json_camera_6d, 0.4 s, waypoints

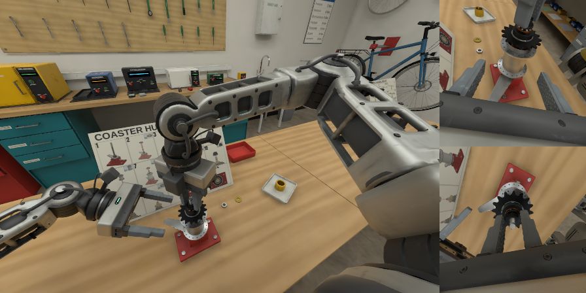R -66 127 341, 0 83 56, 90 24 -36, 24. L -141 172 372, 93 28 25, 6 56 -83, 80. Base. Camera 475, 0 -83 -56
{"right": {"position": [-0.066, 0.127, 0.341], "rotation": [0.431, -0.505, 0.748, 0.903, 0.242, -0.356], "gripper": 0.024}, "left": {"position": [-0.141, 0.172, 0.372], "rotation": [0.371, -0.780, -0.504, 0.059, 0.561, -0.826], "gripper": 0.080}, "base": [0.000, 0.000, 0.000]}

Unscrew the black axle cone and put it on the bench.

{"right": {"position": [-0.066, 0.127, 0.340], "rotation": [0.609, -0.444, 0.657, 0.793, 0.343, -0.504], "gripper": 0.013}, "left": {"position": [-0.141, 0.171, 0.372], "rotation": [0.371, -0.780, -0.504, 0.059, 0.561, -0.826], "gripper": 0.080}, "base": [-0.001, 0.000, 0.000]}
